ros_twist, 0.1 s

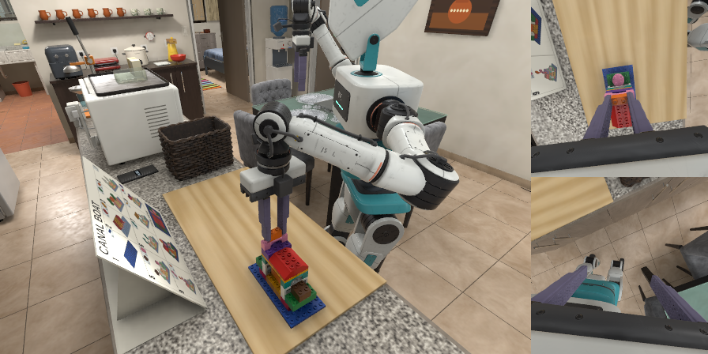R 274 -131 333, 0 0 -100, 0 -100 0, 128. L 400 494 159, 0 0 -100, -86 -50 0, 30. Base. Camera 416 982 601, 0 -85 -52, -100 2 -3

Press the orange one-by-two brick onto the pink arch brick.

right_twist: {linear: {x: 0.000, y: 0.000, z: 0.000}, angular: {x: 0.00, y: 0.00, z: 0.00}}
right_gripper: {position: 0.128}
left_twist: {linear: {x: 0.000, y: 0.000, z: 0.000}, angular: {x: 0.00, y: 0.00, z: 0.00}}
left_gripper: {position: 0.066}
cmd_vel: {linear: {x: 0.000, y: 0.000}, angular: {z: 0.00}}
